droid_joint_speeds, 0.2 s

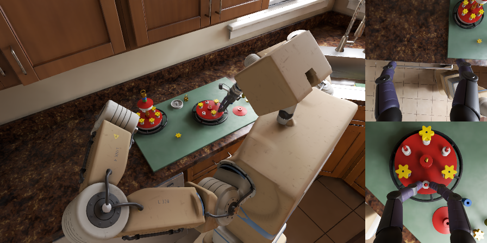R joints 108 56 -121 124 -48 -17 -147, 416 -273 67, 41 22 -88, 47 -88 0, 13, tips 0 -16 146, 0 14 147. L joints 156 56 -125 120 -73 18 -129, 407 350 294, 47 -8 -88, -17 -98 0, 126, tips 0 75 146, 0 -74 147. Torso joints 565. Base. Camera -127 521 917, 52 -49 -70, -72 -70 -4

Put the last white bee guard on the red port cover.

[-0.01, -0.07, 0.01, 0.05, -0.06, -0.09, 0.23, 1.00, 0.000, 0.000, 0.000, 0.000, 0.000, 0.000, 0.00, 0.00, 0.00, 0.00, 0.00, 0.00, 0.00, 0.00, 0.000, 0.000, 0.000, 0.000, 0.000, 0.000, 0.000, 0.000, 0.000, 0.00]
